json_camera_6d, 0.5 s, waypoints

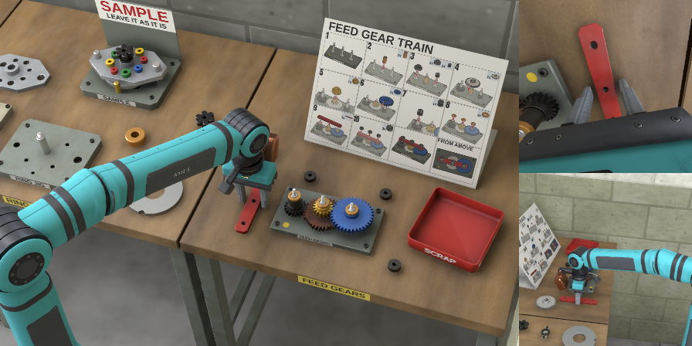R -14 59 1969, 8 64 77, -93 -22 28, 44. Camera 1565, -8 -64 -77
{"arm": {"position": [-0.014, 0.059, 1.969], "rotation": [-0.349, 0.739, -0.576, -0.933, -0.221, 0.282], "gripper": 0.044}}

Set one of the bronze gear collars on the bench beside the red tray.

{"arm": {"position": [0.011, 0.009, 1.890], "rotation": [-0.349, 0.737, -0.580, -0.934, -0.219, 0.283], "gripper": 0.044}}
